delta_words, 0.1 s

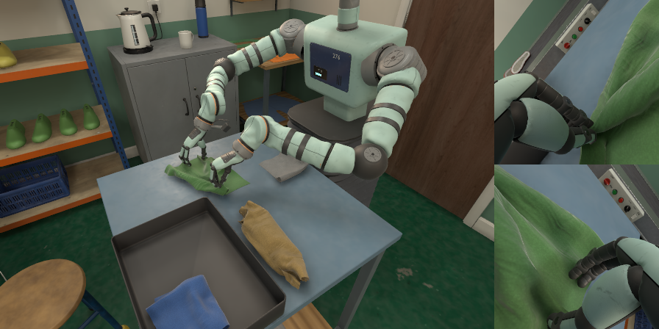R -183 563 771, 2 100 2, -82 3 -57, 42, tips 13 12 105, 18 66 105, 3 66 105. L -87 538 619, -16 98 -7, 89 17 42, 0, tips 14 -33 105, 18 -44 106, 5 -41 104. Base. Camera 576, -1 60 80, 100 1 0

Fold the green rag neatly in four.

R right 2 down 3 away 1 tipaway 0 close 8t500505500i500495500m500496500 L right 0t502472486i498520490m499507497 B500500500
